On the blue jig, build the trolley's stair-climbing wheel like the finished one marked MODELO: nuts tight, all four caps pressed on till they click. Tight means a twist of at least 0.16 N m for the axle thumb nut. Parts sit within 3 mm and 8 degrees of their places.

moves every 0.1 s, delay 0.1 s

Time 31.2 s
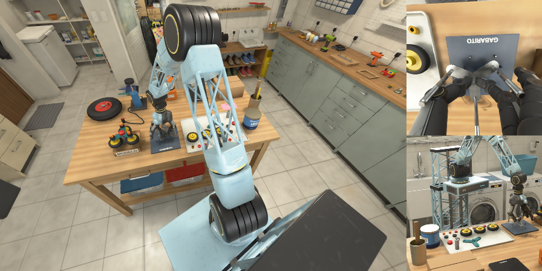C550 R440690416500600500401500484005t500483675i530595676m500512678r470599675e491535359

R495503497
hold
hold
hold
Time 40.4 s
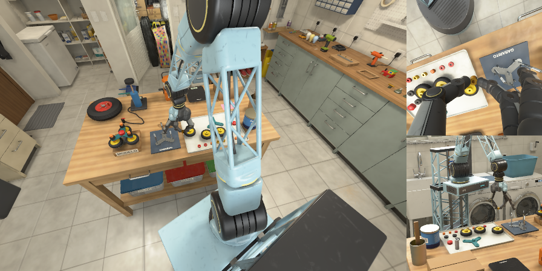C550 R465669406500600500400500505012t500480675i530600675m500515677r470600675e509517338

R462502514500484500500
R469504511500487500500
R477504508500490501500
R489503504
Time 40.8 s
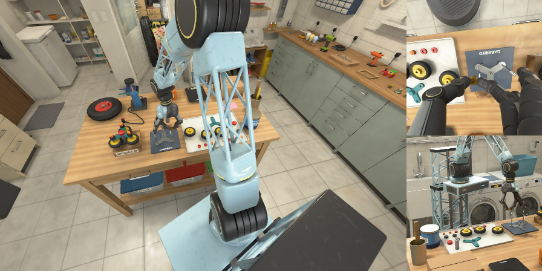C550 R452670411501600499401501487012t500480675i530600675m500515677r470600675e504522345

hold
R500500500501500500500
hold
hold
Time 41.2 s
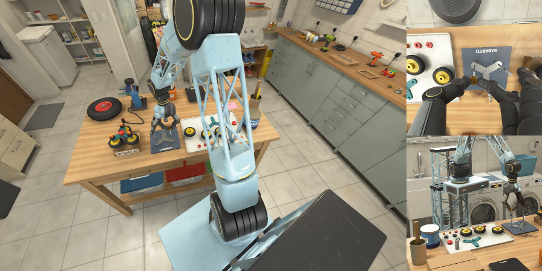C550 R450671412500600500401500484012t500480675i530600675m500515677r470600675e503522346

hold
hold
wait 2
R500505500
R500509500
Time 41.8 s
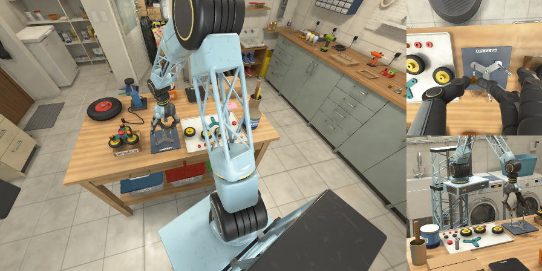C550 R450671412500600500401500484012t500480675i530600675m500515677r470600675e503522346

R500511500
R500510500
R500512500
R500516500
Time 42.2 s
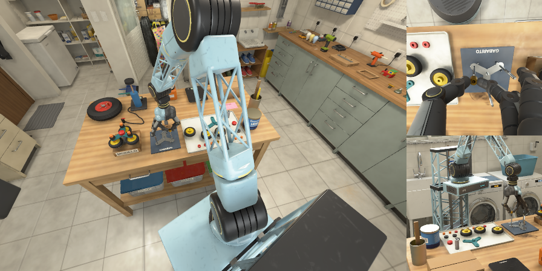C550 R450677412500600500401500484012t500480675i530600675m500515677r470600675e502524349

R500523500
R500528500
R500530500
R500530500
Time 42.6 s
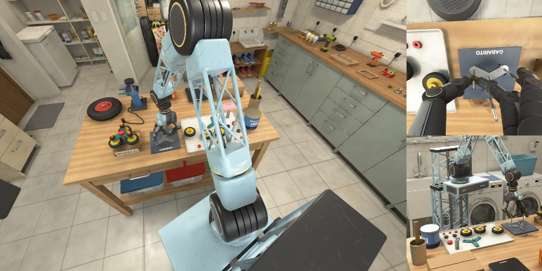C550 R450688412500600500401500484012t500480675i530600675m500515677r470600675e498529355

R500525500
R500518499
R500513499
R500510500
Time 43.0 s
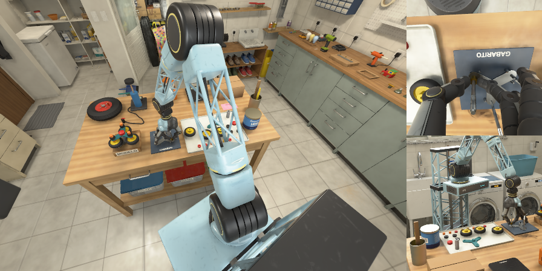C550 R450697412500600500401500484012t500480675i530600675m500515677r470600675e495534360

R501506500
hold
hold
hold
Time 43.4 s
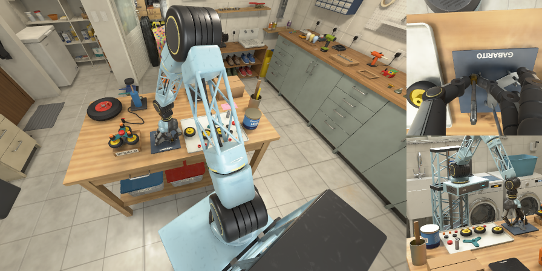C550 R450698412500600500401500484012t500480675i530600675m500515677r470600675e495535361

Rt500505498m500493498
Rt500502499m500498499
Rt500499500m500500499
Rm500500499
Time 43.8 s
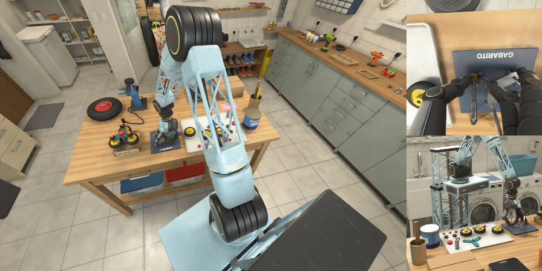C550 R451698411500600500401500484014t500479675i530600675m500517678r470600675e495535361

Rt500499500m500501500
Rt500499500
Rt500496500m500503500
Rt500496500m500503500
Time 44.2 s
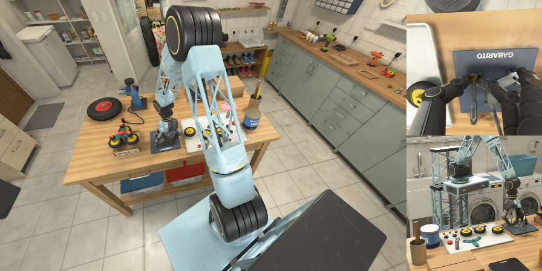C550 R451698411500600500401500484017t500478675i530600675m500518678r470600675e495535361

Ri500505497m500504500r500505497
Rt500499500i500514491m500503500r500514491
Ri500515490m500503500r500519487
Ri500515489
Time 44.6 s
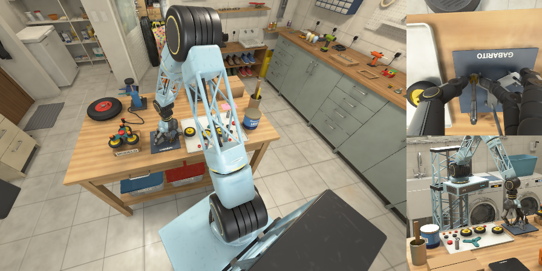C550 R451698411500600500401500484024t500475675i530611668m500522677r470611667e495535361

R500497500t500499500i500512490r500512491
R500488500i500509493r500507494
R500477500i500506495r500505496
R500464500
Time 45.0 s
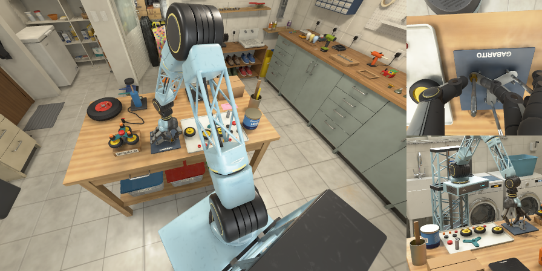C550 R451693412500600500401500484026t500474675i530623658m500523678r470622660e497532358

R500453500r500504496
R502448500r500502498
R507451500499498500500
R524466500499493500500r500503497
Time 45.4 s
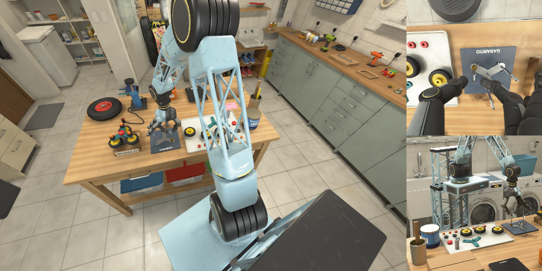C550 R452672412500600501401500483026t500474675i530624657m500523678r470623659e504522347

R542483501499489500500r500503497
R552496501499487500500
R553503501500487500500
R552506500500487499500
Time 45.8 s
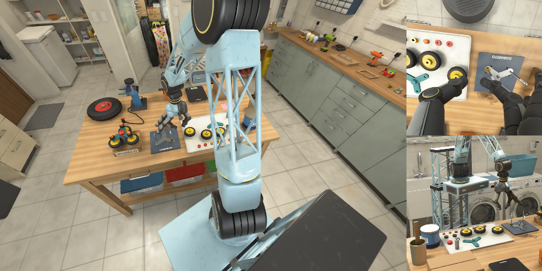C550 R472668412499600500406499465026t500474675i530624657m500523678r470622659e516517342

R553508500500486499500
R553510501500486500500
R552510501500487500500
R552510500500487499500
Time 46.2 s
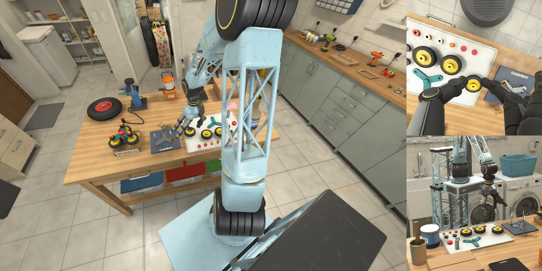C550 R495672412499600500416499446026t500474675i530624657m500523678r470622659e527517341

R551510500500487499500
R550511500500487499500
R548512501500488500500
R546513500500488500500
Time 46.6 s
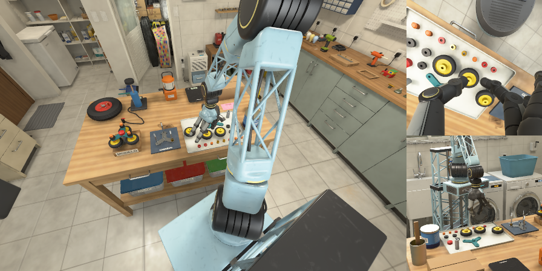C550 R517677412499600500428500431026t500474675i530624657m500523678r470622659e538518342

R544515499500489499500
R539518500500490499500
R533521501500492500500
R522523501500495500500
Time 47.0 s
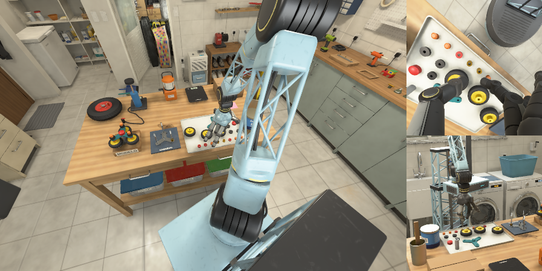C550 R534685411499600500439499420026t500474675i530624657m500523678r470622659e548522346

R511520500500497499500
R503512499
hold
hold
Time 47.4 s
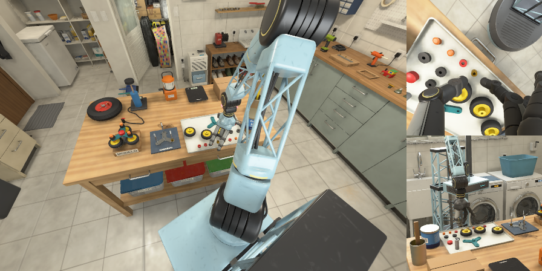C550 R537691411500600499442500419026t500474675i530624657m500523678r470622659e550524350

hold
hold
hold
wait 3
R500508500
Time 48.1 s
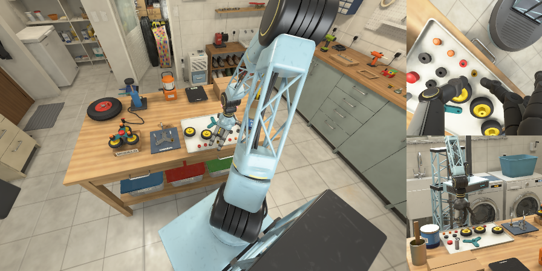C550 R537691411500600500442500419026t500474675i530624657m500523678r470622659e550524350

R499516501
R499520501
R499519500
R500515499
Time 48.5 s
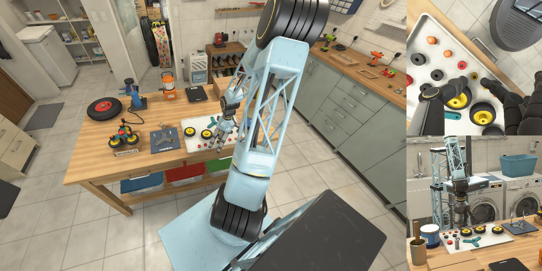C550 R537698411500600499442500419026t500474675i530624657m500523678r470622659e550529356

R500511500
R500506500
hold
hold
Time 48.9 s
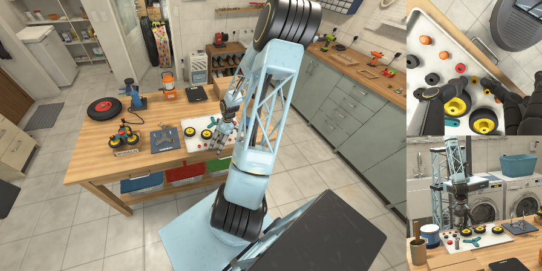C550 R537701412500600500442500419026t500474675i530624657m500523678r470622659e549530358

Rt500501501m500499501r500502498
Rt500504501m500496501
Rm500496500
Rt500505500m500494500r500503497
Rt500506500m500494500
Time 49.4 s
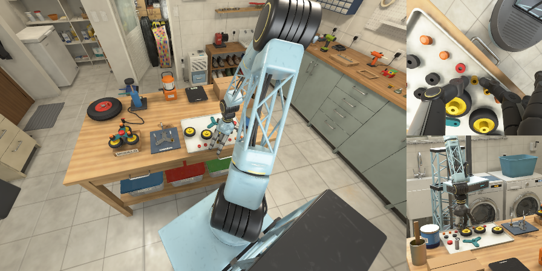C550 R537701412500600500442500419019t500477676i530624657m500519678r470621660e549530358

Rt500506500m500495500
Rt500502499m500498499
Rt500504498i500498502m500494497r500503498
Rt500506497i500494505m500489495r500499501
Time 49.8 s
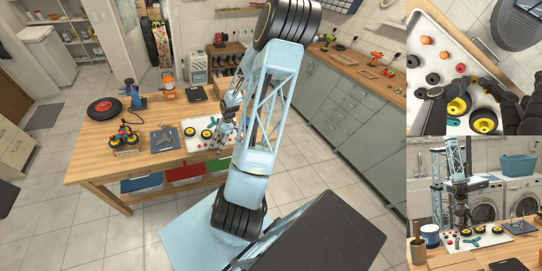C550 R537701412500600500442500419014t500480676i530624657m500517678r470621660e549530358

Rt500508497i500493506m500487495r500494505
Ri500492506r500492506
R500497500i500492506r500491507
R500493500i500492506m500489496r500493505
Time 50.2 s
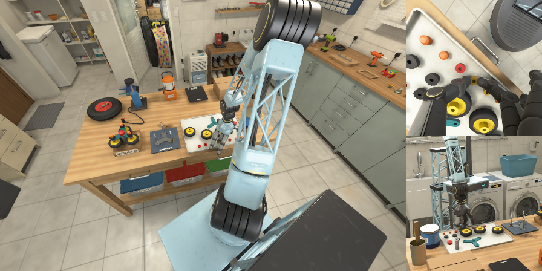C550 R537701411500600500442500419012t500480676i530615664m500516678r470614666e549530358

R500485500i500492505r500492505
R498477500i500492505r500495503
R493464499i500492505r500495503
R488455499i500492505r500494503
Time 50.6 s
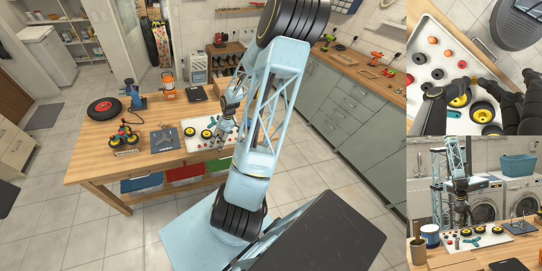C550 R535691411500600500442500419012t500480676i530605671m500516678r470606671e549524350

R477454498i500492504
R466459498i500493503r500495502
R456469498i500495502r500495502
R450478497i500497502r500495502
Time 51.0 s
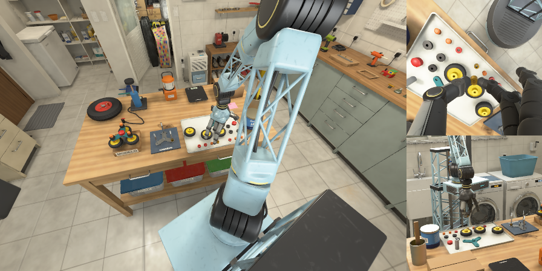C550 R522673411500600500442500419012t500480676i530597675m500516678r470599674e542516338

R447487497
R445494497
R444498496500500501500
R444500497
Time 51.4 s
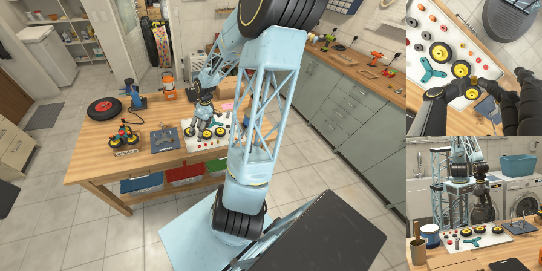C550 R495669409500600500441500419012t500480676i530595677m500516678r470596676e532515338

R445501497
R445501497
R445500496
R445500496
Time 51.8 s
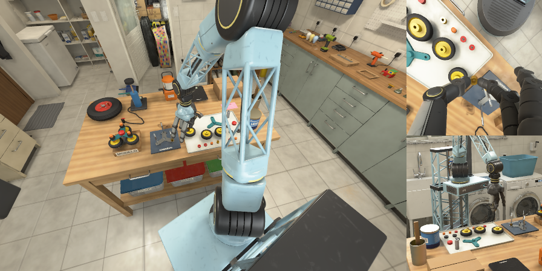C550 R474670408500600500441500419012t500480676i530595677m500516678r470596676e522518343

R445501497
R445501497
R447500496
R449500497
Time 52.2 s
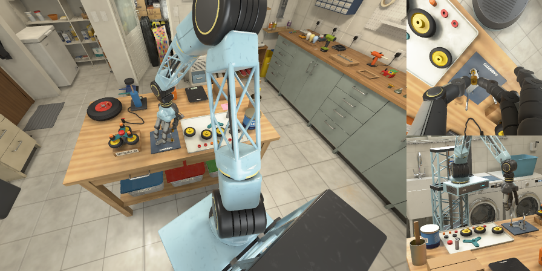C550 R450670407500600500441500419012t500480676i530595677m500516678r470596676e511522348

R451501497
R454501497
R463501497
R473501498
